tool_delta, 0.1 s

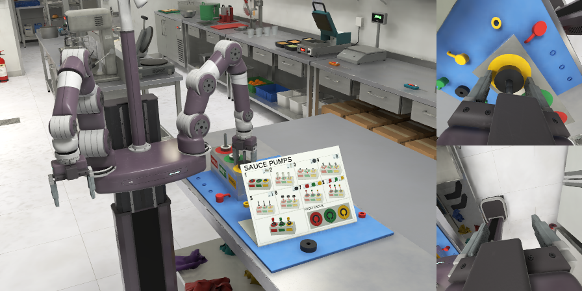R -459 678 1316, 0 100 0, -91 0 -41, 94. L 77 868 1942, 0 100 0, -87 0 50, 72. Base. Camera 1023, -2 37 93, 100 4 0

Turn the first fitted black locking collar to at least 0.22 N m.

R500500500 L500499502501499452500
